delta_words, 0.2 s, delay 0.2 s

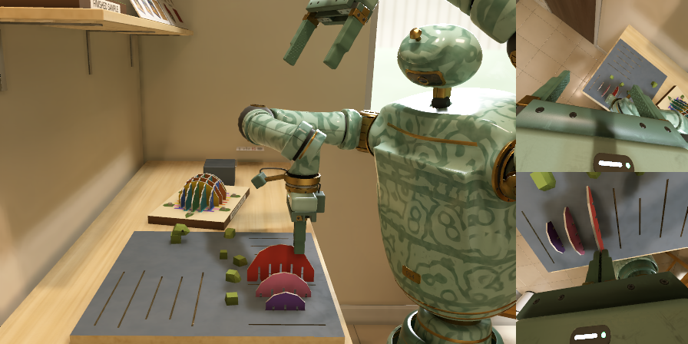R 89 390 887, 0 100 0, -3 0 100, 2. L 81 17 750, -48 85 -23, -43 0 90, 110. Base. Camera 490, 0 26 97, 100 -2 0

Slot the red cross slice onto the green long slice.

R left 33 up 28 away 78 cw 2 close 2 L away 1 B500500500
